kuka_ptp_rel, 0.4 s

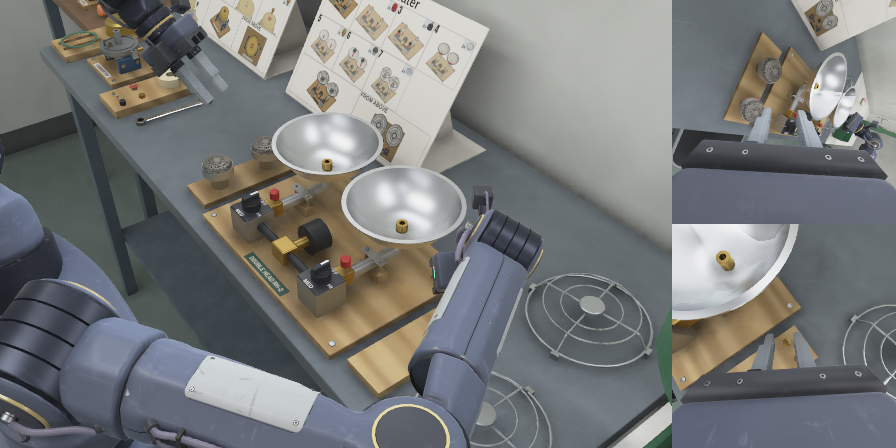R joints 54 74 75 85 109 -58 -36, 587 -220 51, 28 48 -83, 86 -51 0, 26. L joints 9 22 -24 103 43 54 150, 477 291 166, 35 -56 -75, 36 -66 66, 35. Torso joints 569. Base. Camera 39 -691 765, 44 62 -65, 81 -58 -1

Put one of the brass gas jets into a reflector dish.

R: PTP_REL {A1 -0.44, A2 1.38, A3 -0.67, A4 -0.78, A5 -1.05, A6 0.62, A7 -0.23}
L: PTP_REL {A1 1.42, A2 -1.23, A3 -1.04, A4 -0.54, A5 -1.06, A6 2.47, A7 -0.73}
SET_torso({t1 -4.0})
